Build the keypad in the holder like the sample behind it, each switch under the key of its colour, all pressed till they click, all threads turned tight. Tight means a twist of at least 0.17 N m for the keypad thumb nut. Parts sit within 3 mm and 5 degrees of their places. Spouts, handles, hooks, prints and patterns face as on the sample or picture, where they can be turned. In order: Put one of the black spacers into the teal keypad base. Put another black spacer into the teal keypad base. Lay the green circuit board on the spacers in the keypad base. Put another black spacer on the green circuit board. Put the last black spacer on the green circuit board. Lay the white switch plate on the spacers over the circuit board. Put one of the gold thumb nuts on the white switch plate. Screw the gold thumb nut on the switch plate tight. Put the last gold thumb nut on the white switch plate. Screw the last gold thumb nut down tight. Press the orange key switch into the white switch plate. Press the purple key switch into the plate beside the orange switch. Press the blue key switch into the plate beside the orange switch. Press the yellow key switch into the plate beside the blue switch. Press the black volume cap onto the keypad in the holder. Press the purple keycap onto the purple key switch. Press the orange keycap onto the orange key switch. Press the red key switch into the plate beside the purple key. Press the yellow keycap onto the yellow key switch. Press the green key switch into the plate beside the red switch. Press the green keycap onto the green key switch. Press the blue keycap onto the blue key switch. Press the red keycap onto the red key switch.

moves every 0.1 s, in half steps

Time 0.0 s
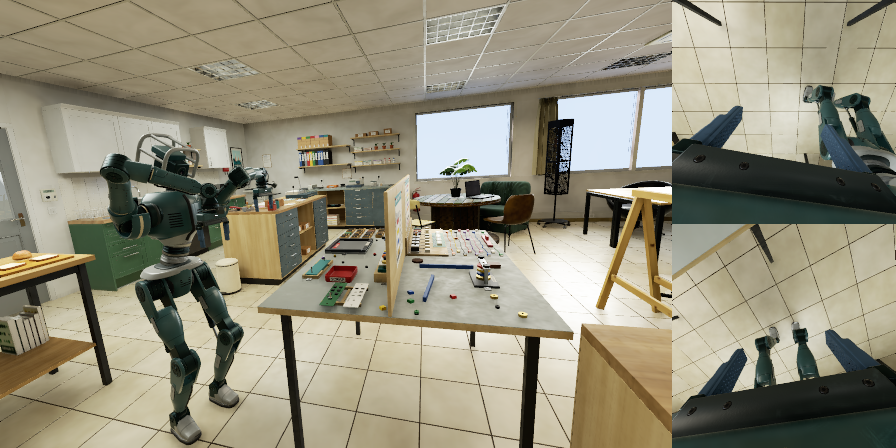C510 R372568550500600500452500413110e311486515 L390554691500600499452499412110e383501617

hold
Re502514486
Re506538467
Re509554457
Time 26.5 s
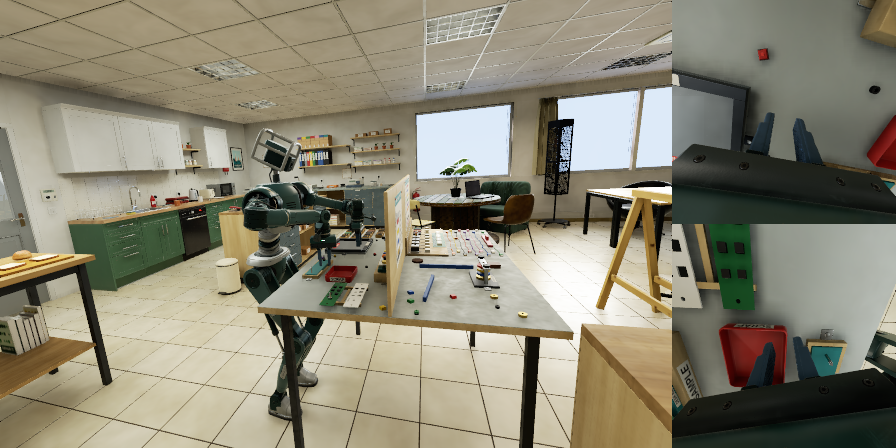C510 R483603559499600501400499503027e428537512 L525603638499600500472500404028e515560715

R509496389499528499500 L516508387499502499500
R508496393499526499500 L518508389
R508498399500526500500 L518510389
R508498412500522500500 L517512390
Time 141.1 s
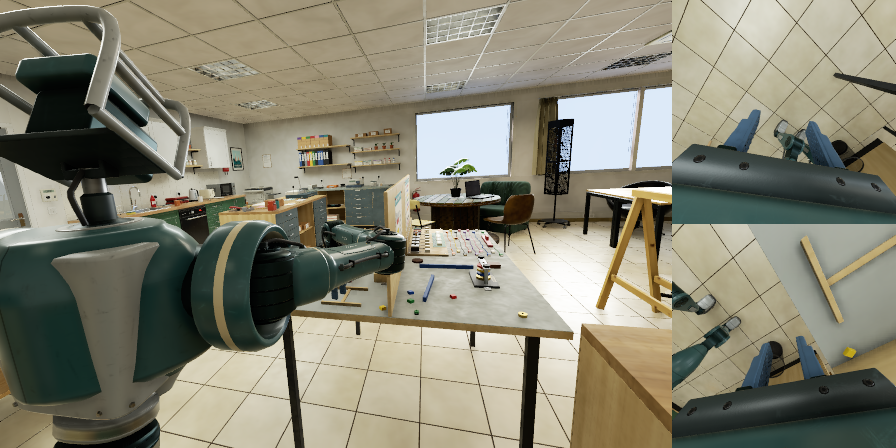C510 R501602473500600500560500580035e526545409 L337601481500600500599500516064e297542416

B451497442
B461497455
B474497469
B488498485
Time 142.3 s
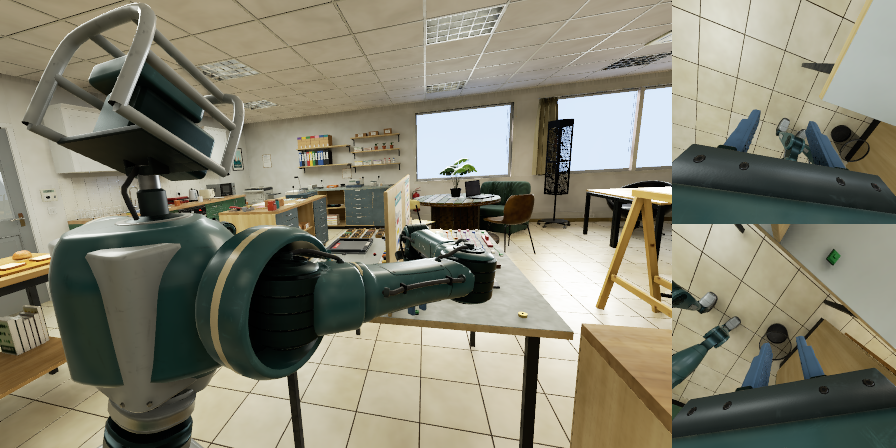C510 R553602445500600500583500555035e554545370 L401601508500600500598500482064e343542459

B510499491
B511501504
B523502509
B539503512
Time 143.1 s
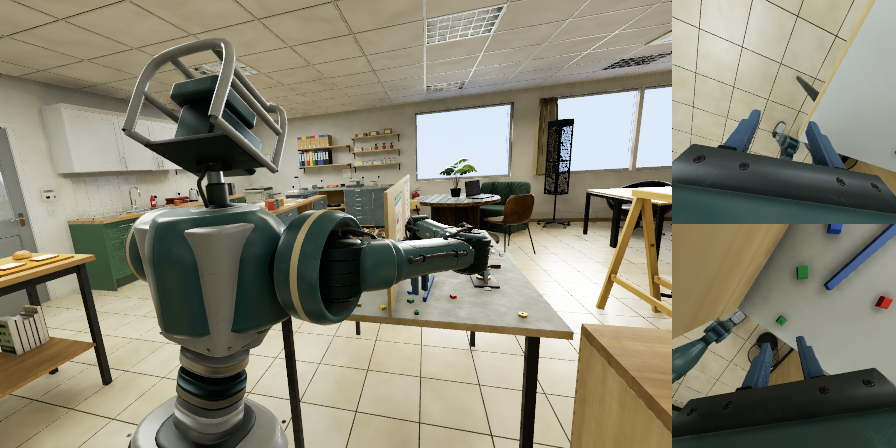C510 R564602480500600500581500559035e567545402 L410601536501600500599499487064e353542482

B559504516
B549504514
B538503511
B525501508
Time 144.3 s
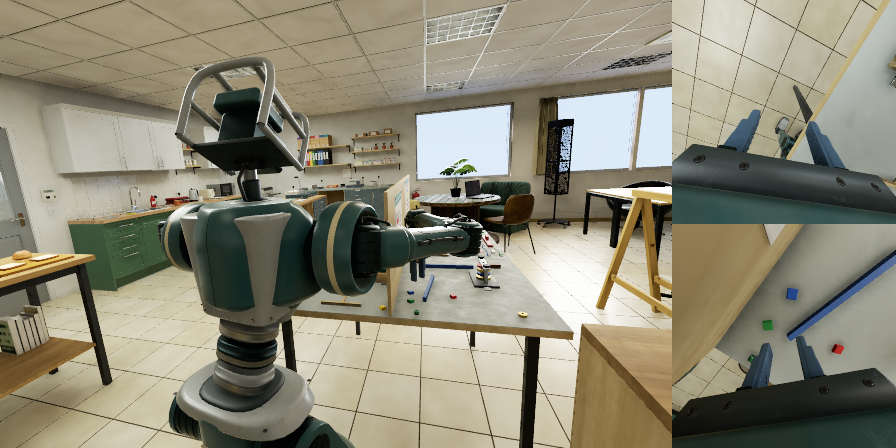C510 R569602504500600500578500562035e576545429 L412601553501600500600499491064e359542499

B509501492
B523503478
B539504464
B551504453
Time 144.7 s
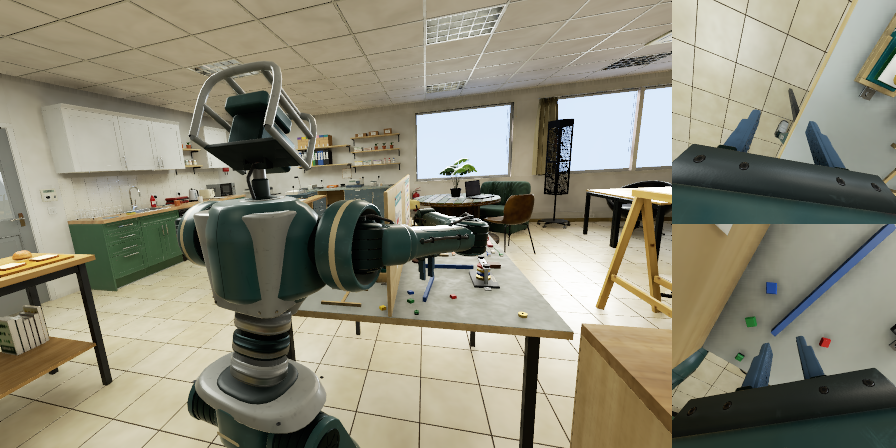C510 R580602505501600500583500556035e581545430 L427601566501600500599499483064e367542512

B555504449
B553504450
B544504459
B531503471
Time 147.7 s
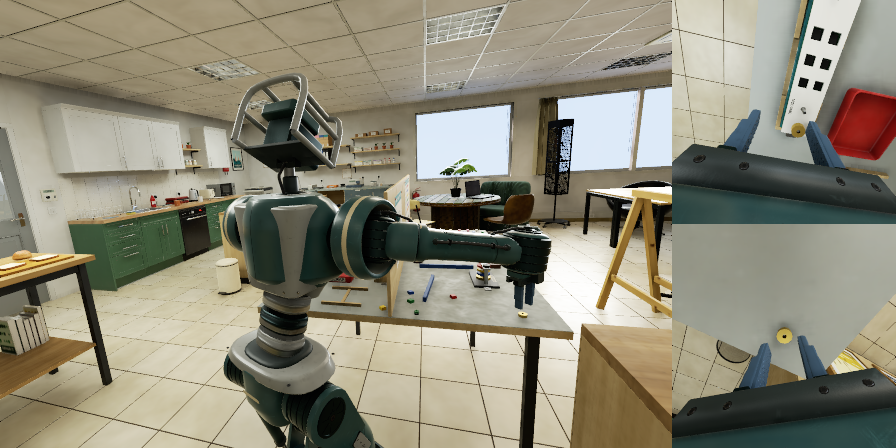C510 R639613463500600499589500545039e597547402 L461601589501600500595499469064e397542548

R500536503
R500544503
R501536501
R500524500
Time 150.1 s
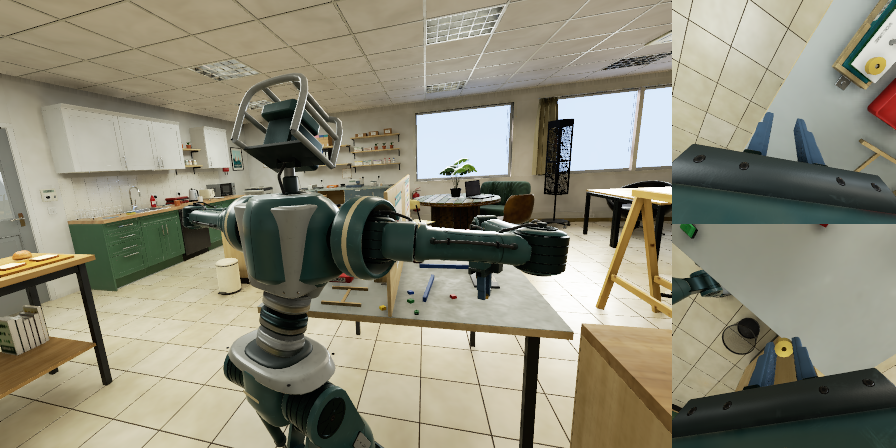C510 R605602462500600500574500567023e596543387 L436597552501600500600499505030e367533521

R395488490499480501500 L459494438500482500500e462488432
R395488493499480501500 L473496459497488500500e477494454
R393488492500482503500 L488498481497494500500
R396488492500482503500
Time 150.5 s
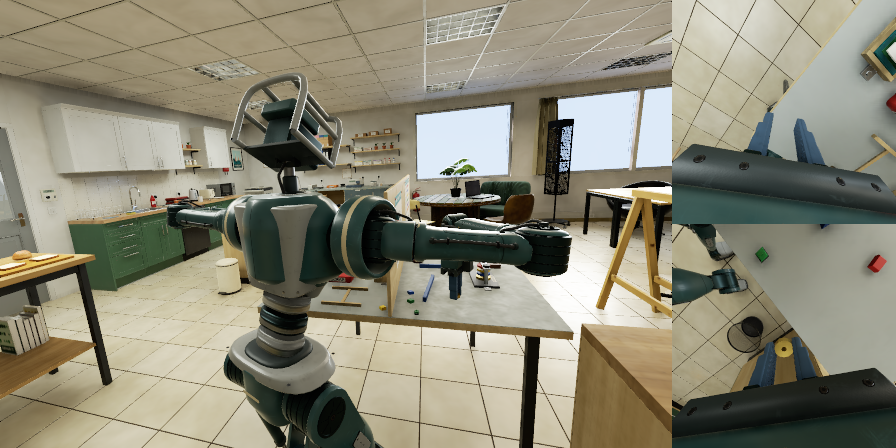C510 R582599460500600500564500577023e595542386 L430596542501600500599499515030e361531511

R398488493500482500500
R408490494500482500500
R422492493500486500500
R447494495499490501500
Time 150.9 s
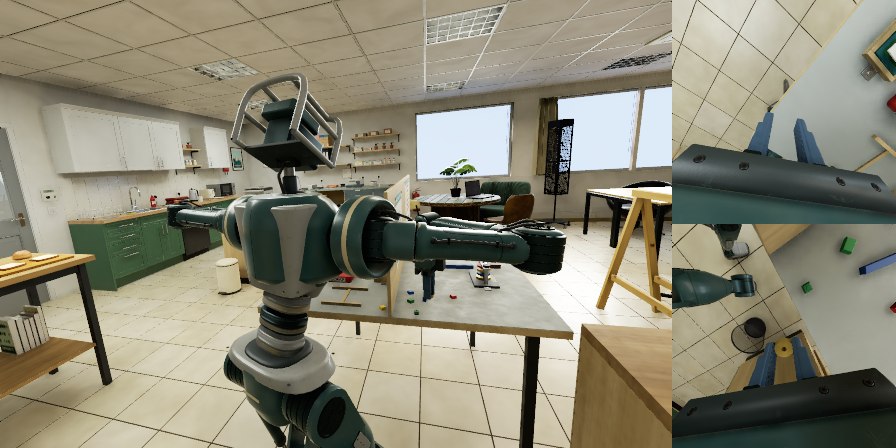C510 R563597459500600500554500584023e597543392 L430596542501600500599500515030e362531511

hold
hold
R500500500
hold
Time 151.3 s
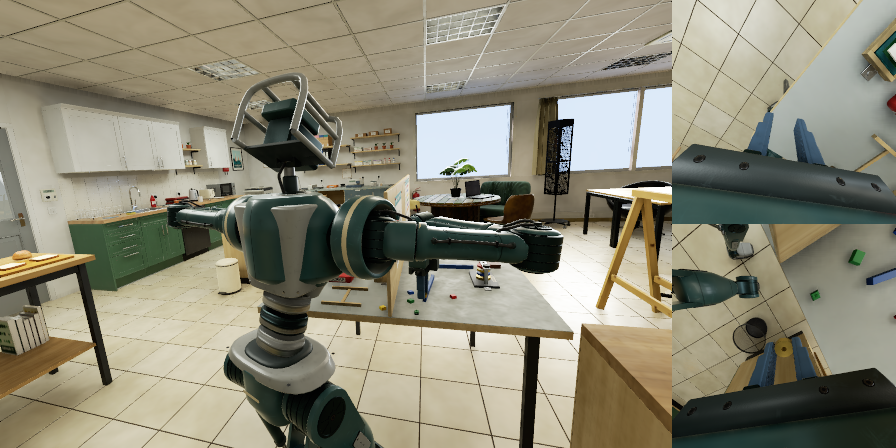C510 R560597458500600499552501585023e597543393 L430596542500600499599500515030e362531511

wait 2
B499500499
B497502496
B495504491
B493506486
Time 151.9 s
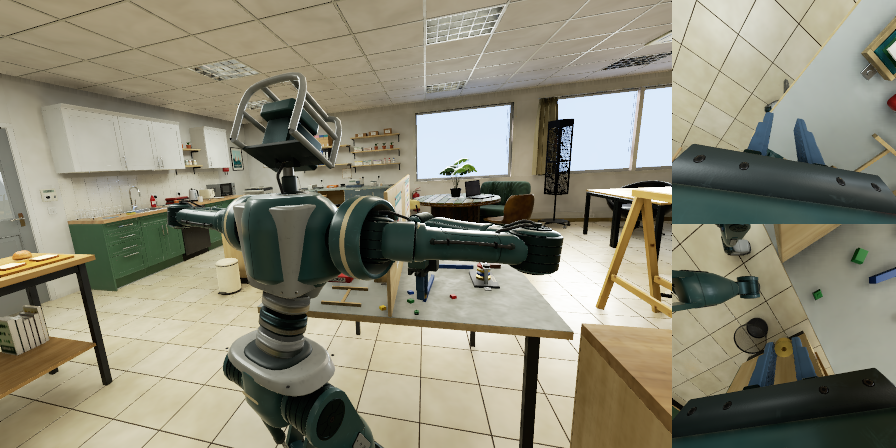C510 R559597457500600499553501585023e595543392 L430596542500600500599500514030e361531512

B490508480
B487511475
B485513471
B483515466
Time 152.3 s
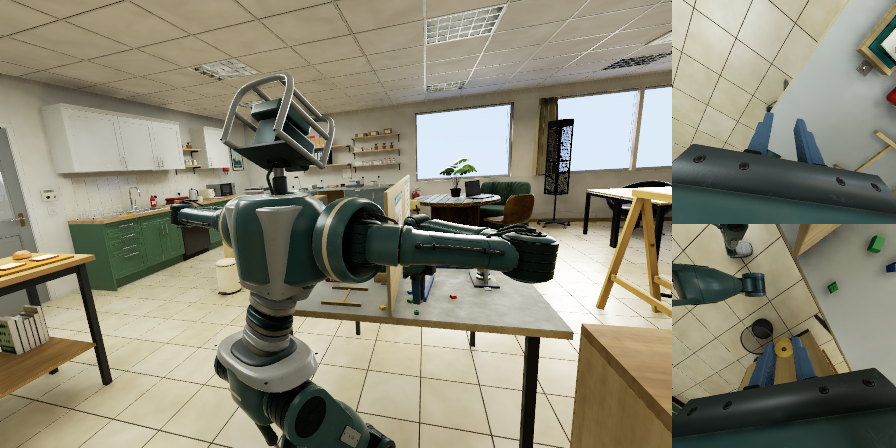C510 R554597450500600499559501581023e586543382 L431596544500600499600500507030e360531518

B481517462
B478519457
B476521453
B474524448
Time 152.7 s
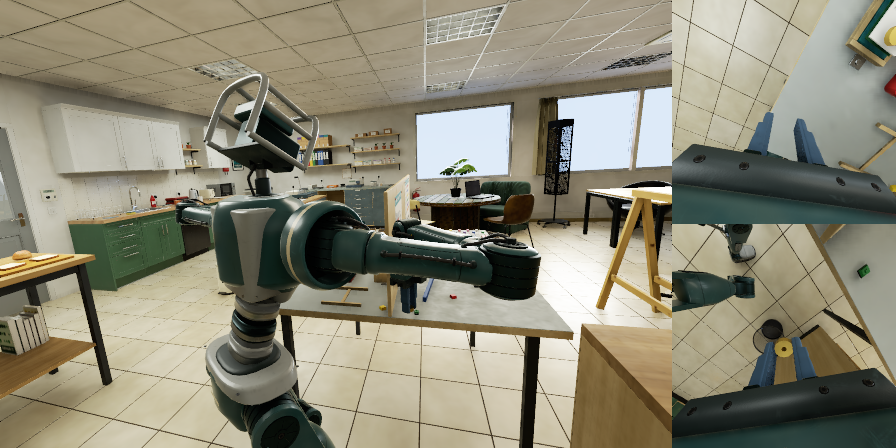C510 R544597437500600500568501573023e567543366 L433596546500600499600500494030e360531529

B473525444
B471527440
B468529436
B466531433
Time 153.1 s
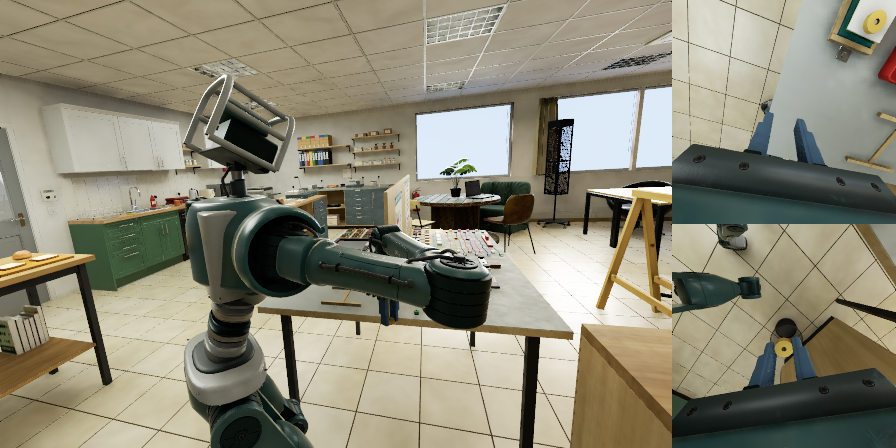C510 R527597422499600500580501560023e537543348 L437596548500600499597500477030e362531545

B465532430
B465533428
R501500501 B463535424
B462536422
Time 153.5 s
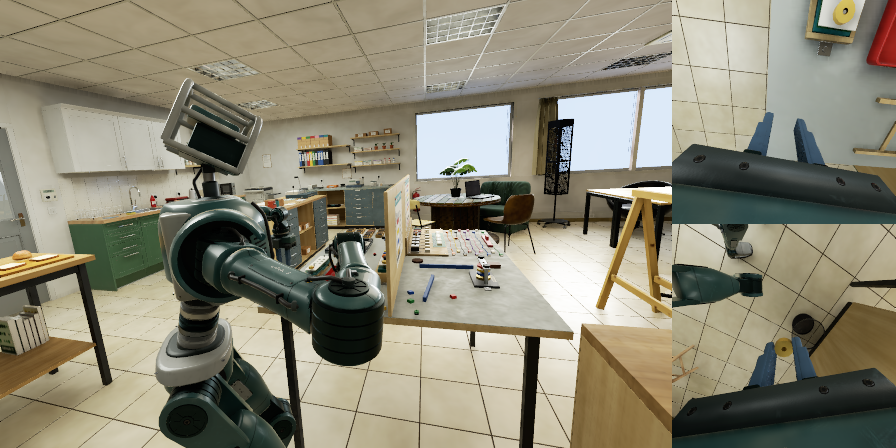C510 R503597408500600500591501542023e498543334 L441596550500600499591500458030e367531562

B460538418
B460539416
B459540415
B458540414
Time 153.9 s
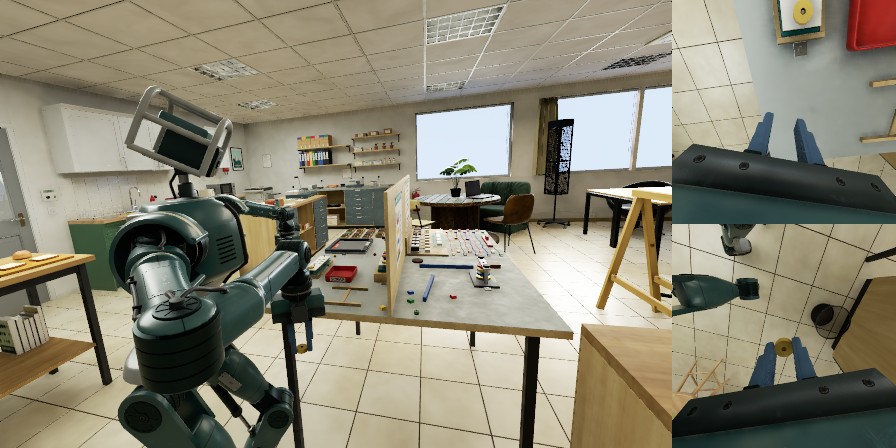C510 R473597399500600500598500519023e450543328 L447596552500600499578500437030e378531581

B457541411
B457541412
B457542411
B457542410
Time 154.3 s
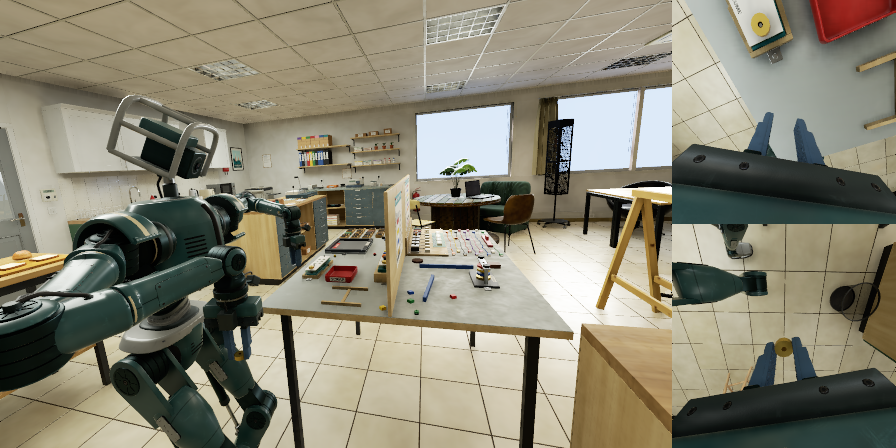C510 R439597397499600500600501493023e398543335 L453596551500600499559500419030e394531598

B457542410
B456542409
B457541411
B457541411
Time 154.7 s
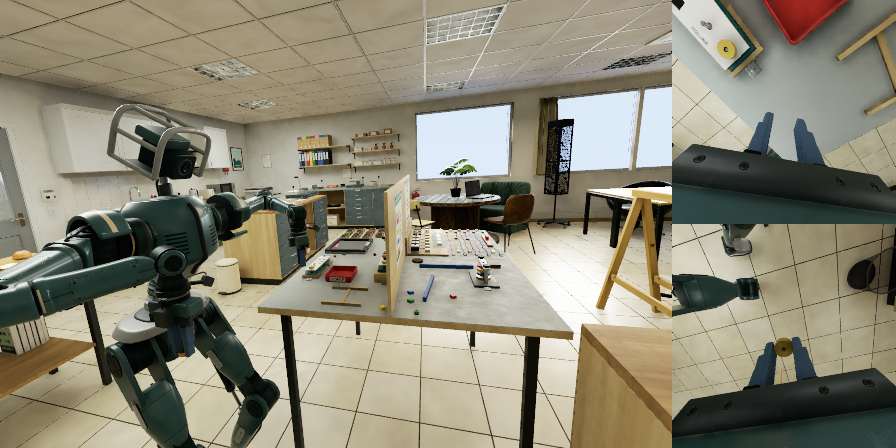C510 R405597404500600500595500467023e350543354 L459596549500600499536500407030e415531609

B457541412
B458541413
B459540415
B459539416
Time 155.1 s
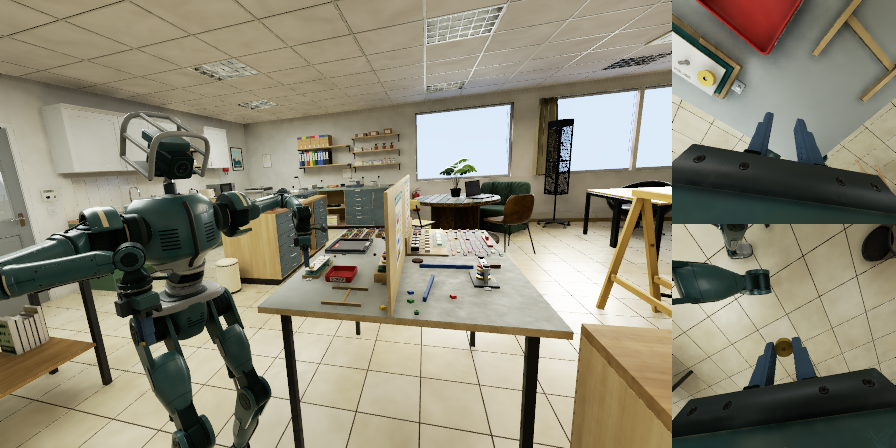C510 R376597419500600500583500445023e309543385 L465596546499600500511500401030e437531616

B460538418
B462536421
B463535423
B464534427
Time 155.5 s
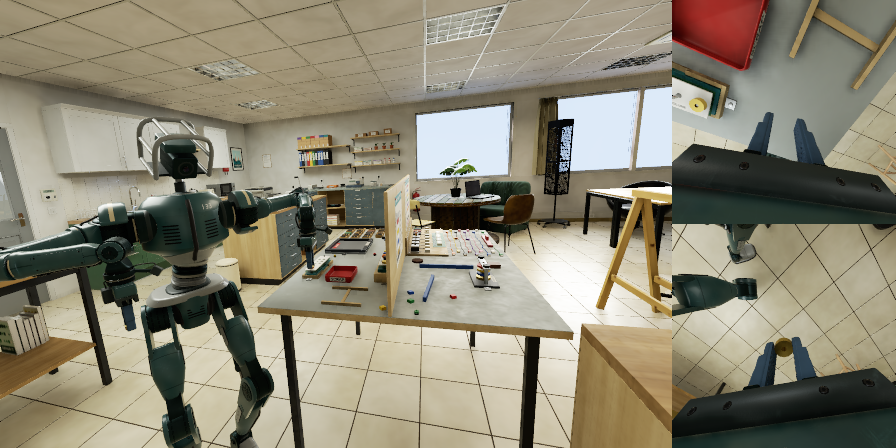C510 R353597439500600500568500427023e280543421 L469596542499600500487500401030e457531616

B465533429
B466531432
B468529436
B470527440
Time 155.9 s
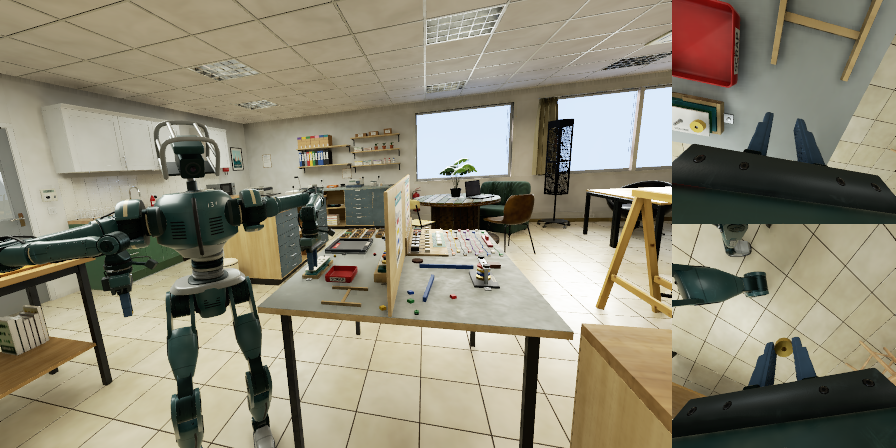C510 R337597461500600500552500415023e262543457 L471596538499600500468500405030e475531613

B472526442
B474524447
B476522451
B478520455
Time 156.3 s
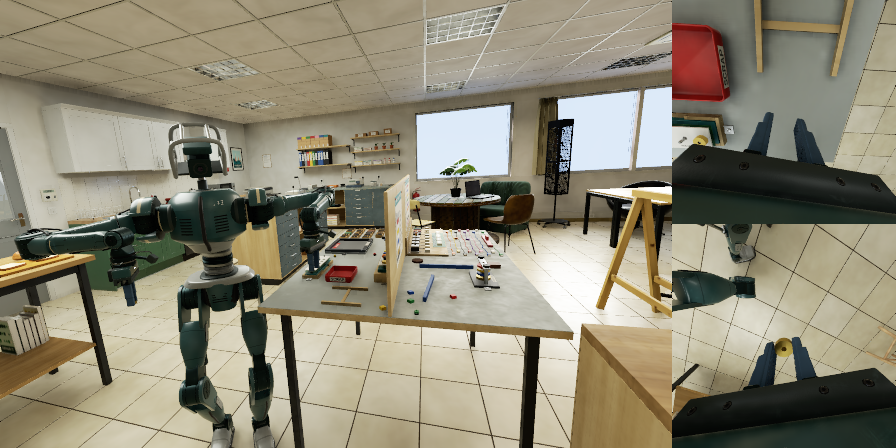C510 R329597477500600500540501408023e254543488 L472596535499600500455500411030e488531608

B480517460
B482516464
B484513470
B486511474
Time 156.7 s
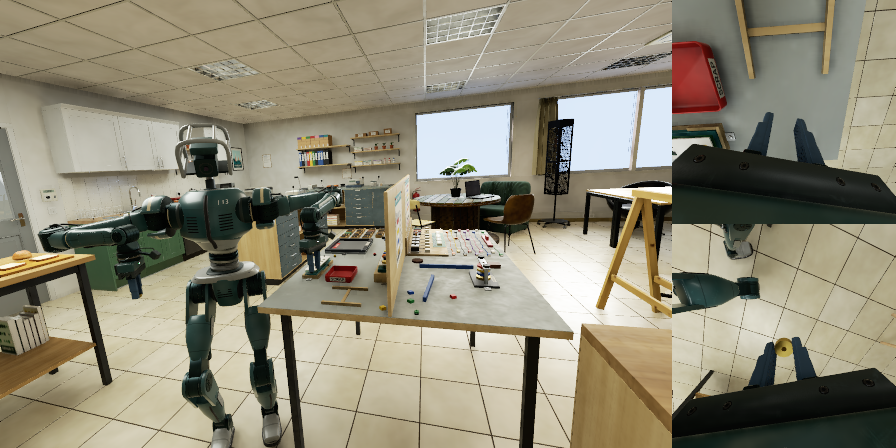C510 R324597492500600500528501404023e251543509 L473596532499600500444500417030e496531603

B489509479
L500500500 B492507484
B495505489
B497503494
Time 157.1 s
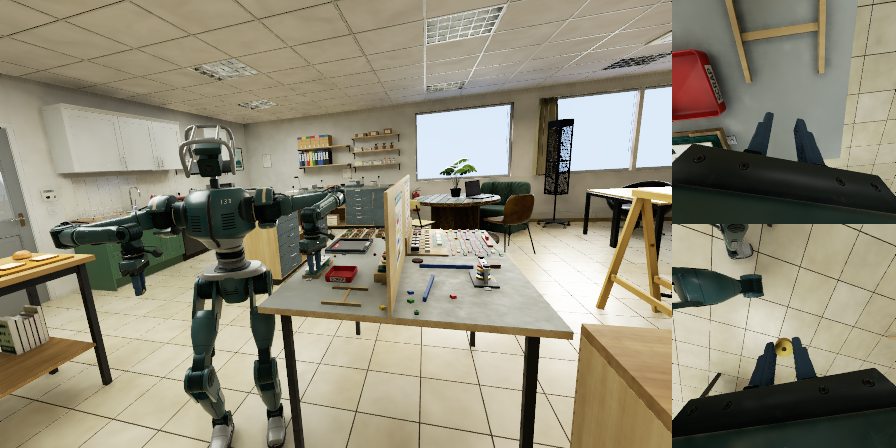C510 R322597498500600500523501403023e250543519 L473596531499600500440500420030e500531601

B498503502
B495508514
B491516528
B486524540
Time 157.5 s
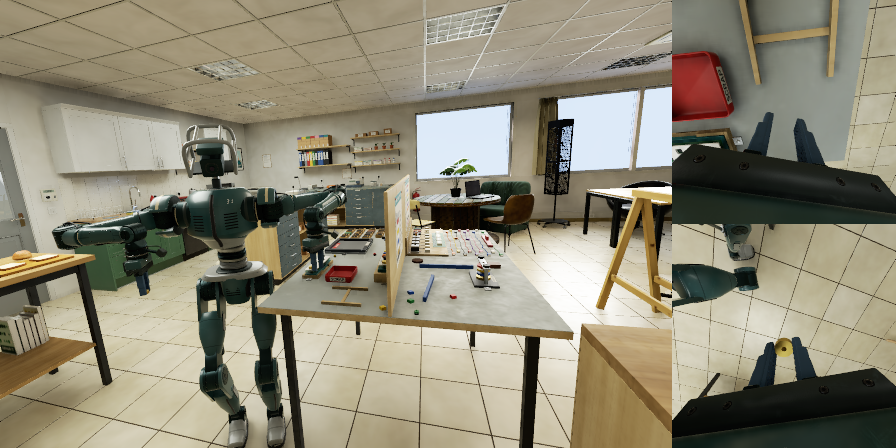C510 R327597499500600501526501404023e255543517 L478596536500600500443500418030e502531607

B484529547
B484529548
B486525542
B490518530
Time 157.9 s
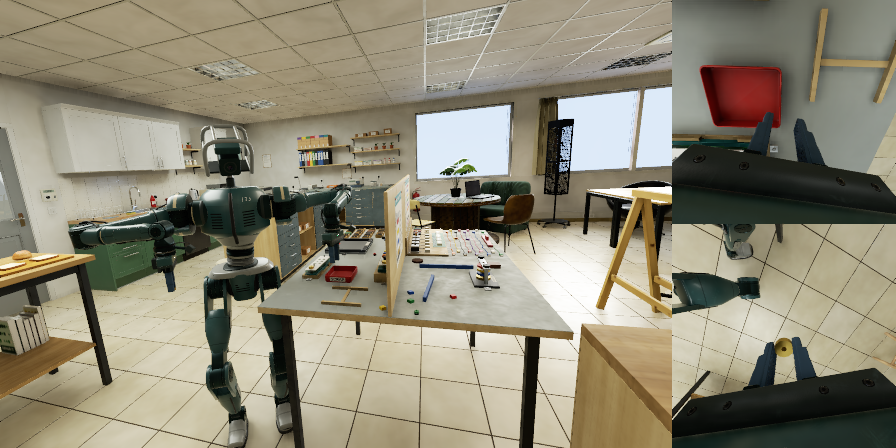C510 R350596502499600501539501408023e275543510 L494596559499600500454499411030e508531633

B495510516
hold
B500500500
B499500502
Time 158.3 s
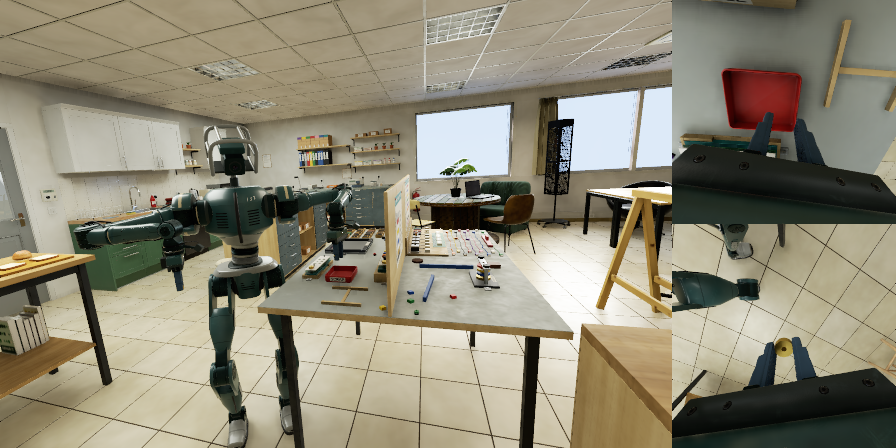C510 R355597503499600500542501409023e280543509 L497596564499600500457499410030e509531638

B498502504
B498504506
B498505507
B498505509
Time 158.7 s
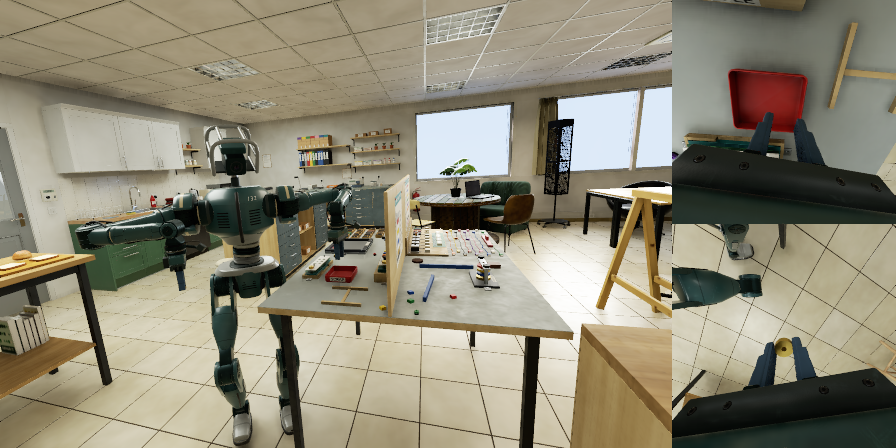C510 R357597504500600501543501410023e282543508 L498596567499600500458500409030e510531641

B497506510
B496507511
B496507511
B496508512
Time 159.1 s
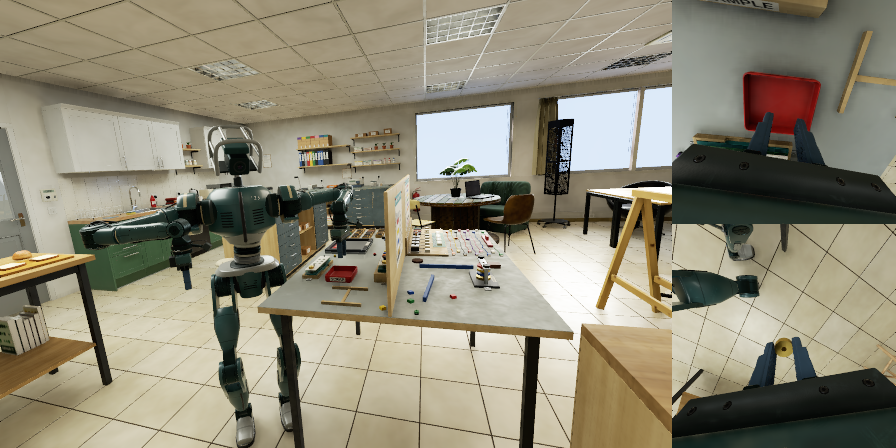C510 R362597505500600500546501411023e287543507 L501596573499600500461500408030e510531647

B496508514
B495509515
B495509515
B495509515
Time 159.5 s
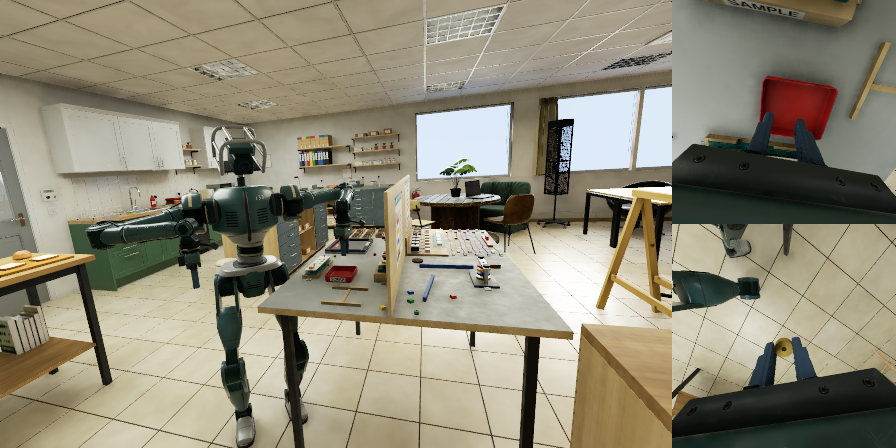C510 R367597507500600501549501413023e294543506 L504596580499600500464500407030e511531655

B495510516
B495510516
B495510516
B495510516
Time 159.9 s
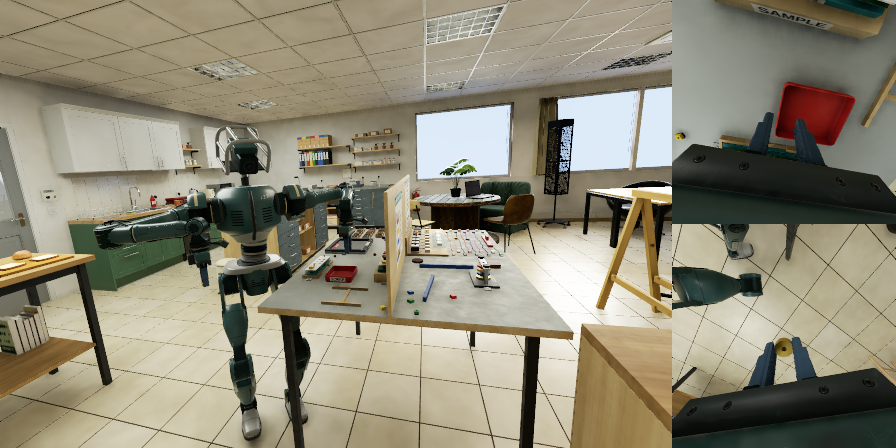C510 R376597510499600500553501415023e301543505 L509596589499600500469500405030e511531664

B495510516
B495509516
B495509516
B495509515
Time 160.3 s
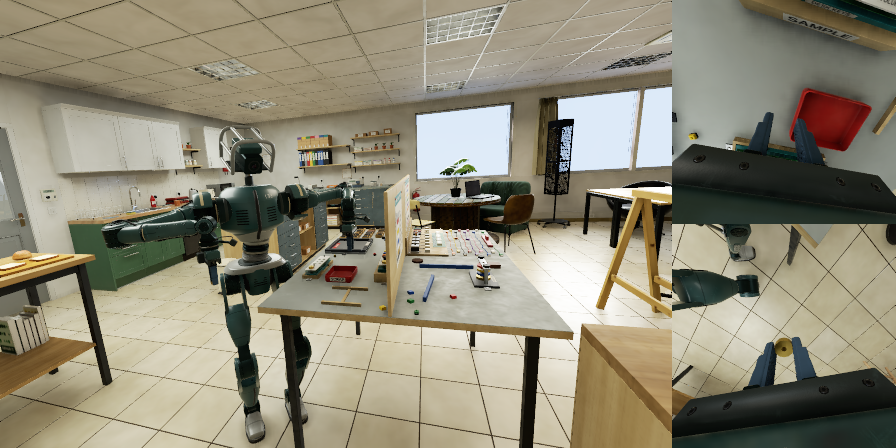C510 R383597512499600500557501418023e308543505 L512596598499600500474500403030e511531673

B495509515
B495509514
B496508513
B496507512
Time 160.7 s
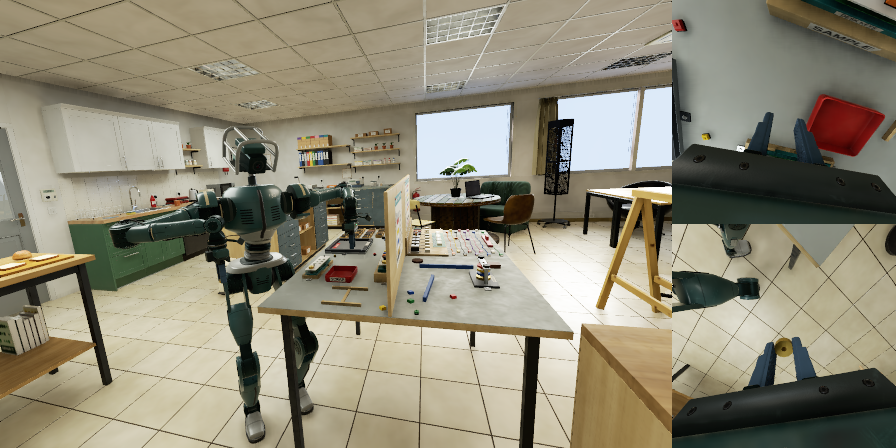C510 R389597516499600500561501420023e315543505 L514596607499600500478500402030e510531681

B496507511
B497506510
B497506509
B498505508
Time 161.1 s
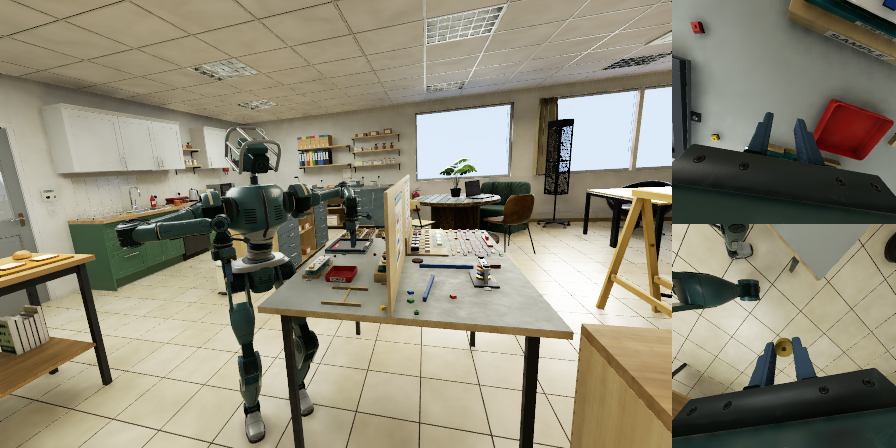C510 R393597518499600500563501422023e320543505 L516596613499600500481500402030e510531687

B498504507
B498503505
B499502503
B499501502
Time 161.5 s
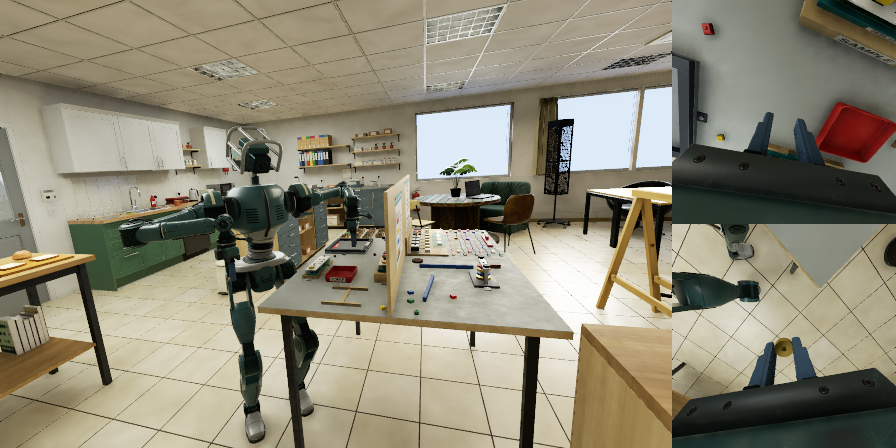C510 R396597519499600500564501423023e322543505 L517596616499600500482500402030e509531690

hold
hold
hold
hold
hold
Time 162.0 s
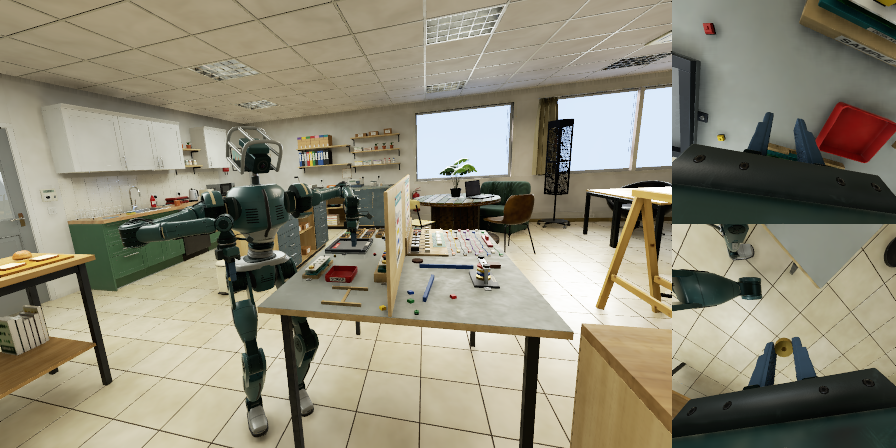C510 R396597519499600500564501423023e322543505 L517596616499600500482500402030e509531691

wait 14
B500501501
B498504507
B494509518
B489516530
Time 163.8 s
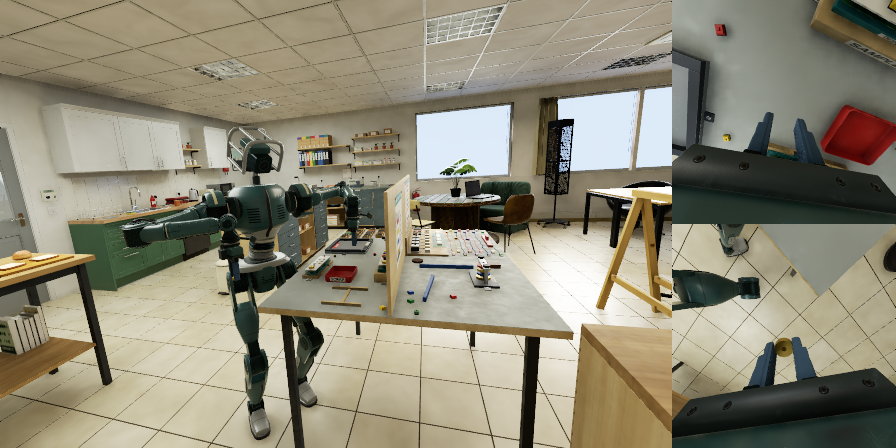C510 R400597521500600501567501426023e326543505 L518596622499600500486500401030e508531695

B485522542
B482527552
B479530560
B477533565
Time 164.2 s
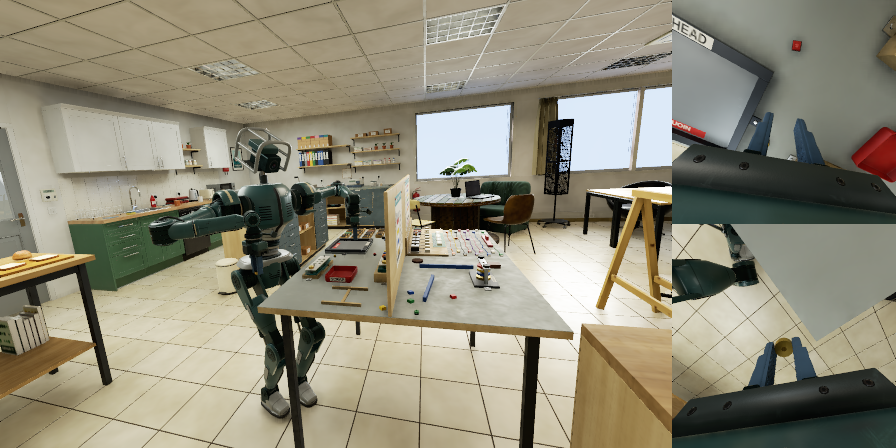C510 R420597535499600500578501437023e347543507 L520596653499600500501500400030e500531721

B476535567
B476535567
B476534566
B477532563
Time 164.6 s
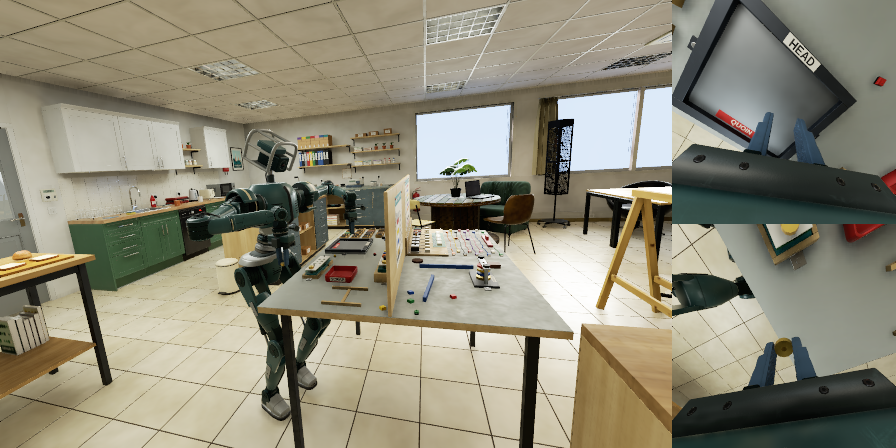C510 R441597557499600500588501453023e375543515 L517596693499600499521499402030e484531755

B480528556
B484524548
B487520538
B491514527
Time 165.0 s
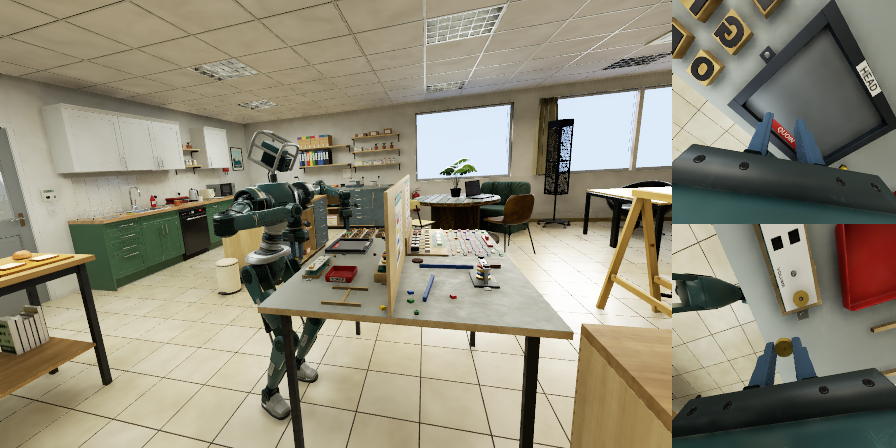C510 R453597574499600500594501465023e395543524 L510596718500600499533499406030e467531777

B495508515
hold
hold
hold
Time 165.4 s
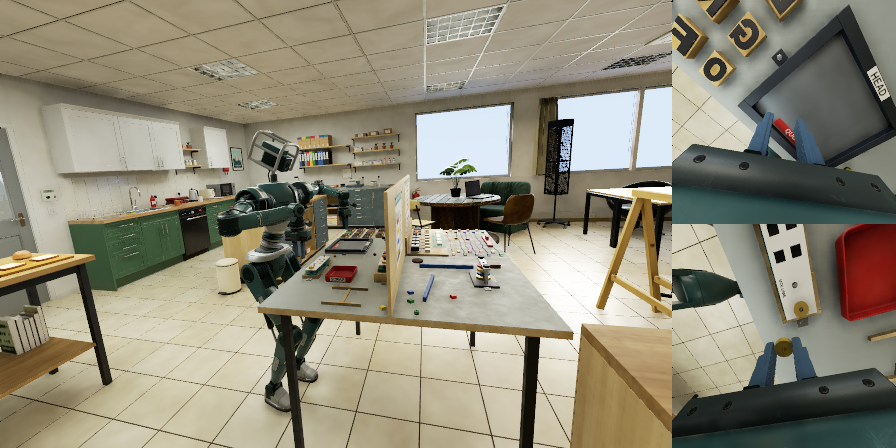C510 R454597576499600500594501467023e398543526 L509596721500600499535500406030e464531781

hold
hold
R511502521500490500500 L527504497500496500500
R522504544500478500500 L556508495500490500500
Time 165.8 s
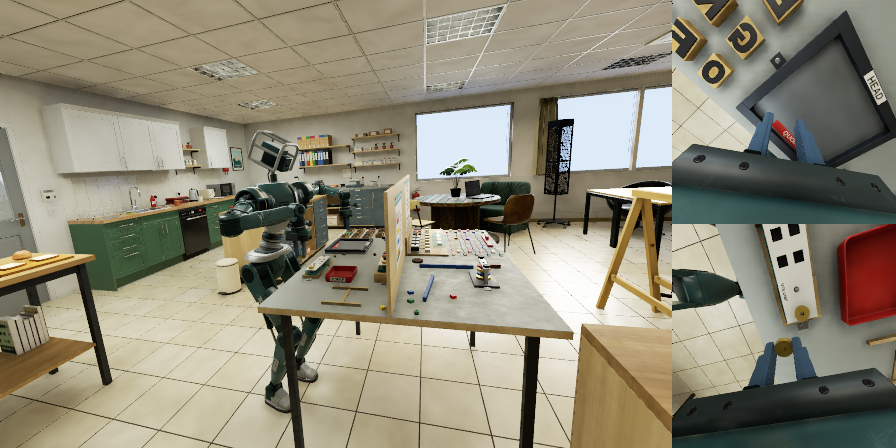C510 R455597579500600500596500471023e400544526 L512596720500600499537500407030e466531781

R531508561500470500500 L585514491500484500500
R534508569500466500500 L599516490500482500500
R534508572500466500500 L606516488500480500500
R534508572500464500500 L608516488500480500500
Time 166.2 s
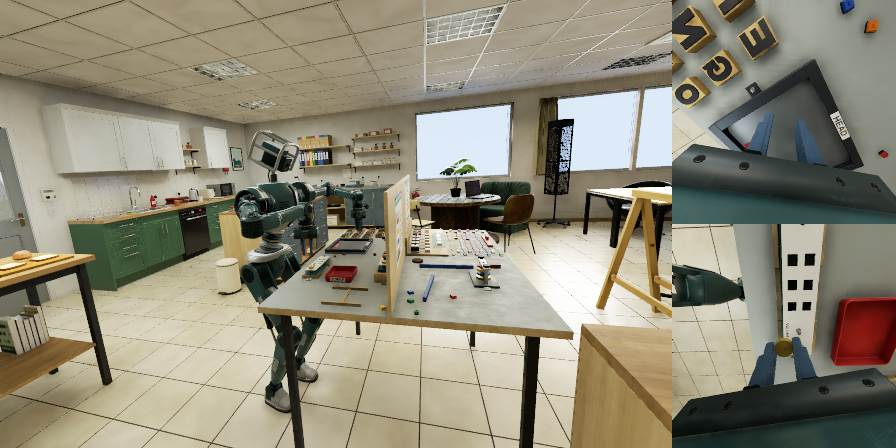C510 R462599593499600500600501495023e418547530 L533600718499600499549500413030e481535775

R534508572501464499500 L610516490501480499500
R534506572501464499500e582504540 L611516488501480499500
R534506572501466499500 L610514490500480497500
R534506572500466500500 L610514490500480497500e570516442
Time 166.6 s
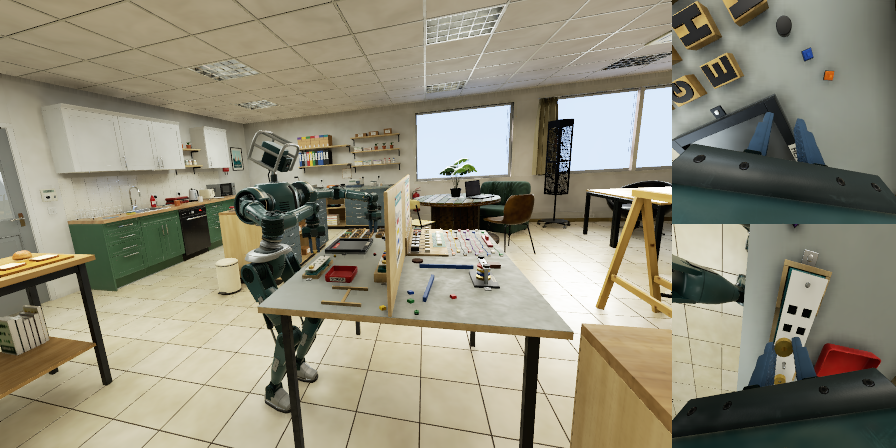C510 R469600608500600500598500521023e436549539 L555603715499600499561500421030e497540765

R536508573500466500500 L610518490501480499500
R536508571500466500500 L603522488501480499500
R531508564501468499500 L578532492501482499500
R525506553501474499500 L551538495500486497500
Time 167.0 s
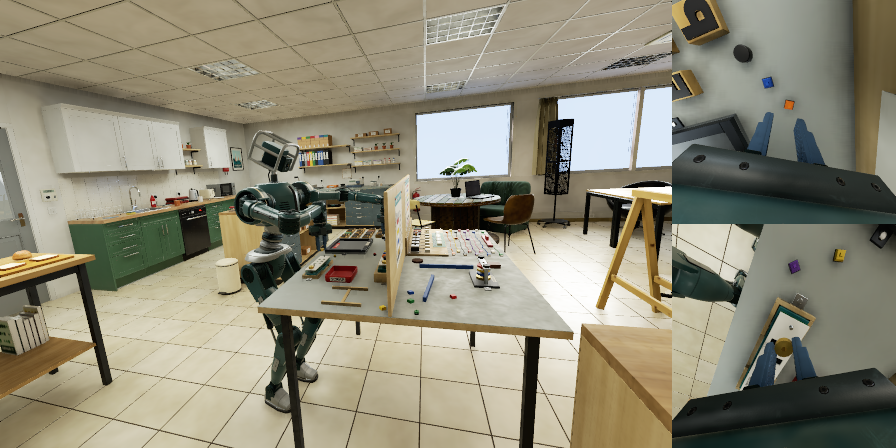C510 R477602622500600500590500543023e450550551 L574609713499600500571501430030e509544752

R514502532501484499500 L525526499
L508510500
hold
L500500500
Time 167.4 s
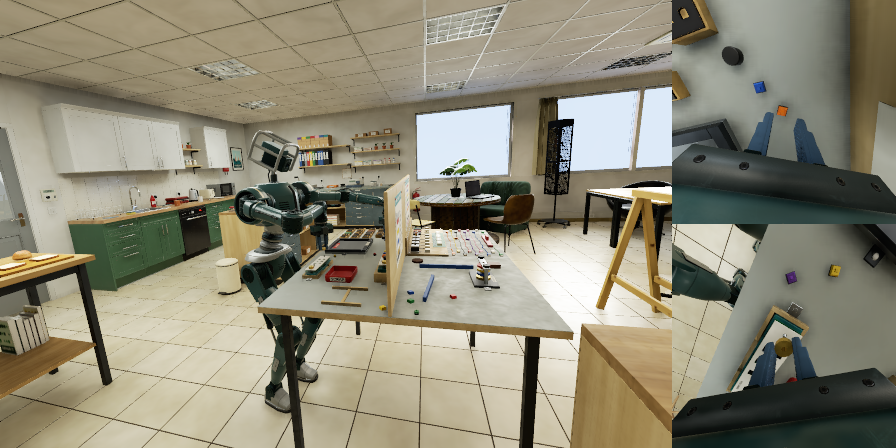C510 R478602625500600501588499548023e453551554 L576611712500600499572500431030e511545749

hold
hold
R500500500
R500504500
R500510500
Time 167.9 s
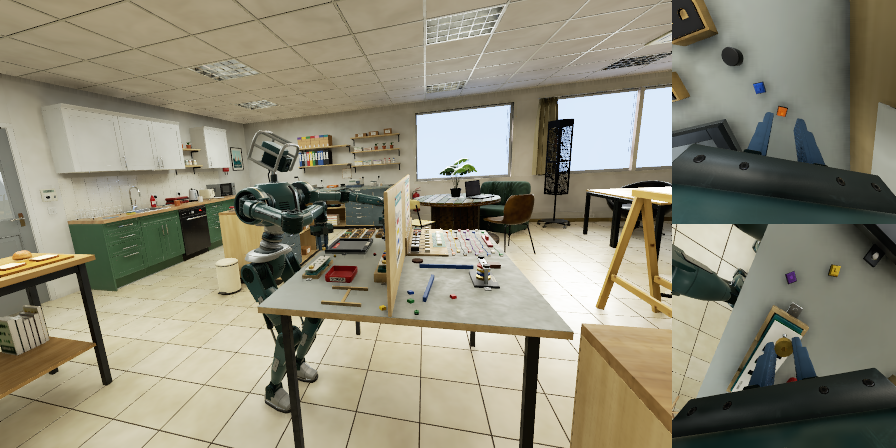C510 R478602625500600501588499547023e453551554 L576611712500600499572500431030e511545749

R500512500
R500512500
R500512500
R503512500
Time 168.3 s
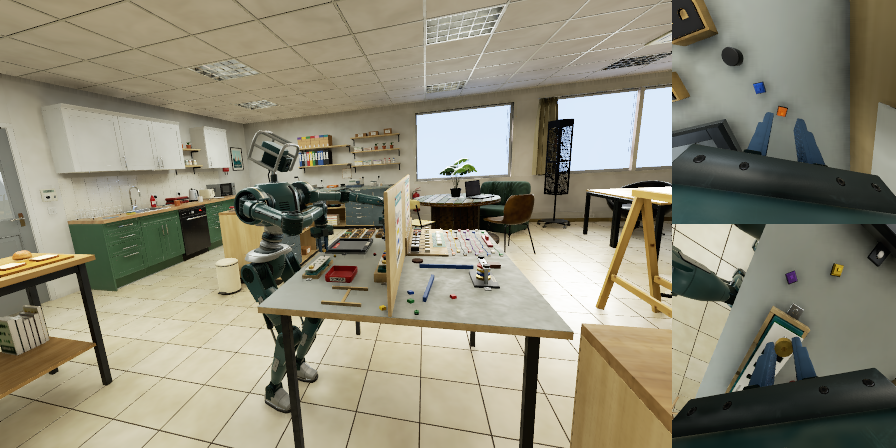C510 R478605625500600501588500547023e453552554 L576611712500600499572500431030e511545749

R503512500501502501500
R500512500
R500512500
R500510500
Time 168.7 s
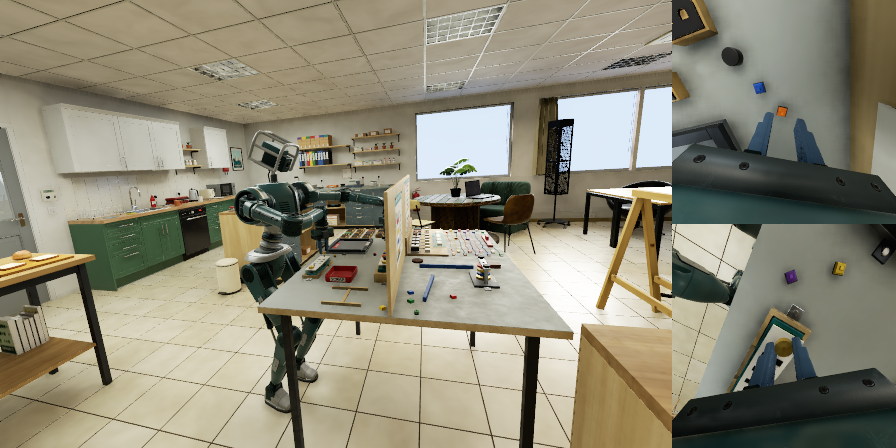C510 R478607625500600501588500547023e452554554 L576611712500600499572500431030e511545749

R501510501
R500512500
R500512500
R500500500
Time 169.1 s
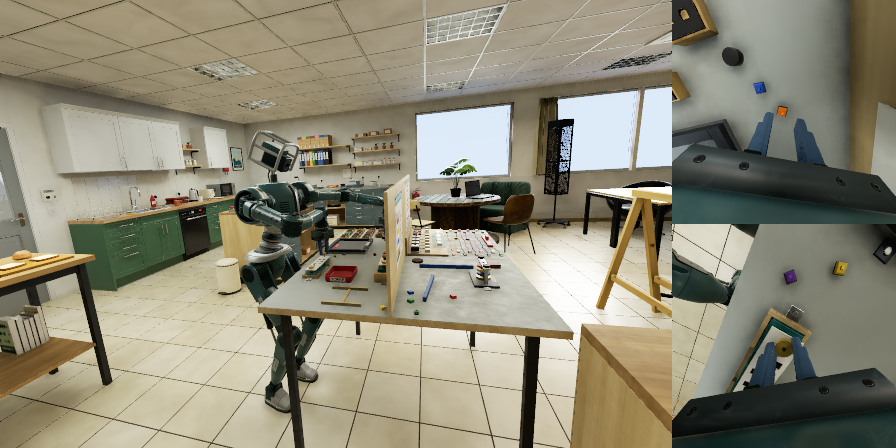C510 R478609625500600501588499547023e452554554 L576611713500600499572499431030e511545749

hold
hold
R499500499
hold
